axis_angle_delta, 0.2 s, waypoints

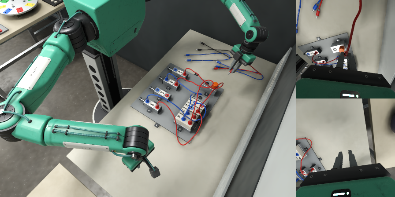R 566 -440 214, 1 1 -100, -12 -99 -1, 20. L 659 240 194, -10 -20 -98, 90 -45 0, 11. Base. Camera 725 -598 956, -34 46 -82, 81 59 -1

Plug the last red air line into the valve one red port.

right position: 0.0 0.0 0.0
left position: -1.3 -5.1 -0.1; rotation: 0.60 -0.35 -0.71 14.7; gripper: 0.0
base: 0.0 0.0 0.0
